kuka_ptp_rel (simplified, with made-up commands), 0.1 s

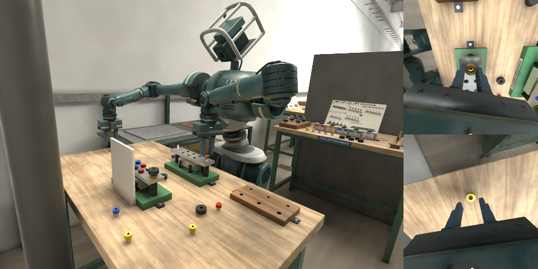R joints 71 77 -83 92 -95 79 -75, 423 -472 54, 0 0 -100, -100 0 0, 38. L joints 103 32 -106 137 -89 76 -2, 269 87 123, 0 0 -100, 97 -26 0, 25. Torso joints 432. Base. Camera 854 651 402, -68 -69 -25, -72 69 5

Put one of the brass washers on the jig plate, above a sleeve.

L: PTP_REL {A1 -0.65, A2 -0.11, A3 -0.60, A4 -0.08, A5 -1.07, A6 -0.28, A7 0.18}
L: GRIP(0.0)
